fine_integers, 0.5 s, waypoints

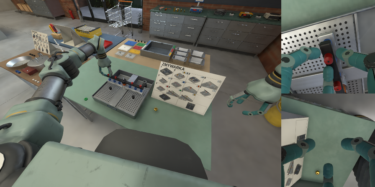R 411 -382 286, 0 0 -100, -87 50 0, 48, tips 0 -32 147, 28 16 147, -28 16 147. L 640 391 163, 0 0 -100, 100 1 0, 30, tips 0 23 147, 19 -11 147, -20 -11 146. Base. Camera 102 14 656, 62 13 -78, 20 -98 0
41115,-38229,28599,-15742,27168,51,4804,0,-3191,14680,2801,1574,14705,-2767,1612,14693,63996,39137,16327,-22113,-22293,-1,2957,0,2289,14669,1949,-1124,14703,-2002,-1125,14646,0,0,0

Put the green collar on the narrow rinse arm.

41128,-38231,28595,-15744,27173,59,4838,0,-3233,14673,2812,1576,14700,-2850,1553,14683,63930,39129,17893,-22113,-22292,-2,2955,0,2249,14667,1965,-1136,14700,-2020,-1130,14642,7,14,3
